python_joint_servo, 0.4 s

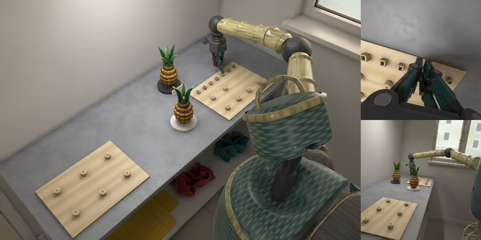R joints 111 50 47 58 -64 -84 -5, 848 -638 851, -14 0 -99, 8 -100 -1, 6. Torso joints 531. Base. Camera -132 499 1997, 51 -45 -73, -66 -75 -1
arm.servo_j([1.936, 0.872, 0.827, 1.012, -1.123, -1.466, -0.087])
arm.gripper.move(0.006)
torso.move(0.531)
base.move(0.000, 0.000, 0.000)

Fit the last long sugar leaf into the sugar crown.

arm.servo_j([1.944, 0.874, 0.833, 1.015, -1.127, -1.476, -0.085])
arm.gripper.move(0.002)
